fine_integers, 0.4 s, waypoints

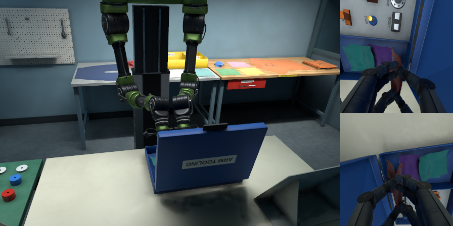R 604 -49 172, 7 6 -100, -100 4 -6, 0, tips 0 -8 145, 12 3 145, -12 4 147. L 604 32 172, 7 -5 -100, 100 0 7, 0, tips 0 8 145, 12 -4 147, -12 -3 146. Base. Camera 1543 -258 864, -87 21 -44, 22 97 3
60407,-4909,17167,-21094,22020,12,0,0,-803,14499,1152,307,14501,-1151,409,14707,60366,3185,17194,21570,21631,181,0,0,829,14529,1152,-444,14661,-1152,-344,14580,0,0,0

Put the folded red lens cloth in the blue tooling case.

60934,-5043,15685,-21054,22022,-39,0,0,2218,12546,1152,-1643,13331,-1152,-2222,13141,60797,3254,15725,21551,21631,225,0,0,-2263,12497,1151,2116,13197,-1151,1870,13247,2,23,0
